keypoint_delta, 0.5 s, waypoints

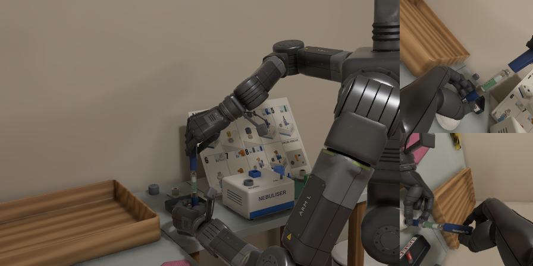R -33 370 1263, -41 76 49, -78 -2 -62, 5, tips 15 33 124, 15 62 125, 7 45 62, -10 42 56, -22 42 51. L -41 526 1260, 23 10 97, 97 0 -24, 14, tips 15 -31 125, 24 -60 126, 6 -60 125, -10 -43 56, -22 -42 51. Base. Camera 600, -1 25 97, 100 5 0

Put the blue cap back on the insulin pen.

R499535500496499497505500504t501515495i502486495m500500500r500499501l500500500 L500501500487500503514500496t503486496i498508497m499506497r500500500l501501501
